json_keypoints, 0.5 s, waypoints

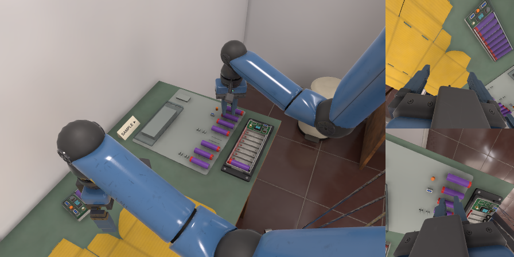R 432 -369 56, 0 0 -100, -92 -38 0, 21. L 571 110 148, 0 0 -100, 33 -94 0, 94. Camera 286 310 717, 26 -62 -74, -93 -35 -3
{"right": {"points": [432.1, -368.9, 175.9, 451.0, -360.9, 55.9, 413.2, -376.6, 55.8]}, "left": {"points": [571.6, 108.9, 267.7, 590.4, 55.7, 147.4, 552.5, 163.3, 147.9]}}

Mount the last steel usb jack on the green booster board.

{"right": {"points": [487.1, -379.5, 163.8, 508.2, -382.7, 44.0, 467.7, -376.8, 43.7]}, "left": {"points": [571.0, 108.6, 266.8, 588.9, 54.9, 146.7, 552.6, 162.9, 147.0]}}
